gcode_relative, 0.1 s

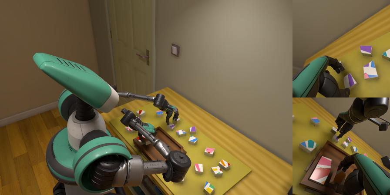R 334 88 94, 1 -2 -100, 100 4 1, 37, tips 15 21 124, 24 74 125, 6 73 125, -10 41 60, -21 40 55. L 549 177 78, 0 -1 -100, -94 -34 1, 50, tips 15 -14 125, 24 -79 126, 6 -79 125, -10 -40 66, -21 -39 60. Base. Camera -35 -703 947, 35 76 -55, 90 -43 -2

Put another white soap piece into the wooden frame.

T1 G91 G1 X-0.5 Y0.7 Z-0.4 A0.0 B0.0 C0.0 S22.3
T2 G91 G1 X0.0 Y0.0 Z0.0 A0.0 B0.0 C0.0 S50.0
